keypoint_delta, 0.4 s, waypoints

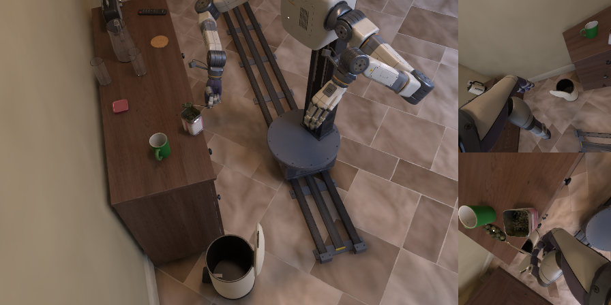R -182 1360 1152, -1 37 -93, -26 90 36, 0, tips 18 37 105, 20 48 107, 7 45 63, -10 43 56, -22 41 51. L 238 1112 901, 0 100 -1, 80 0 60, 96, tips 15 12 123, 21 -106 124, 4 -106 125, -13 -107 122, -28 -104 102. Base. Camera 2323, -6 83 56, 100 7 0

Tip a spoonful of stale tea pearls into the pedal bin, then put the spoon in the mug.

R501501496500500500500500500t502514491i502489493m500500500r500500500l501499500 L501503495501499500501499500 B529570515
